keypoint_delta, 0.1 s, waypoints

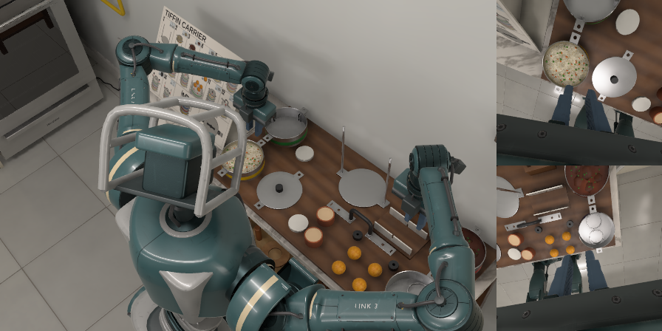R 254 1076 669, 0 100 1, 68 1 -73, 20. L -102 1169 1047, -11 99 7, 76 13 -64, 20. Base. Camera 1378, -8 78 62, 99 10 0

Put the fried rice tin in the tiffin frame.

R500499500501501500501501500 L507592483486501513482494506 B500500500
